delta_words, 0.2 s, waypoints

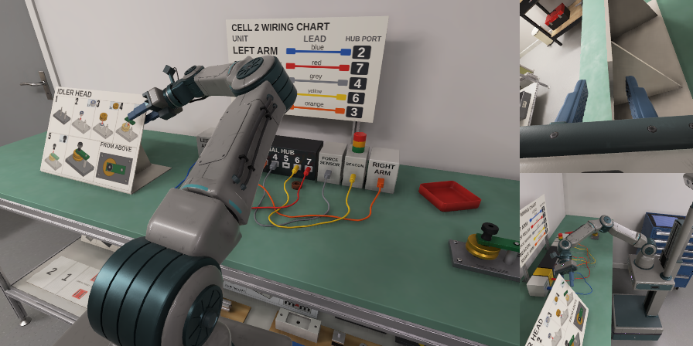R -369 263 886, -88 47 9, 35 49 80, 45. Base. Camera 468, -1 46 89, 100 2 0

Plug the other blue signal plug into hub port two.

R left 13 down 7 away 1 tipaway 0 B500500500
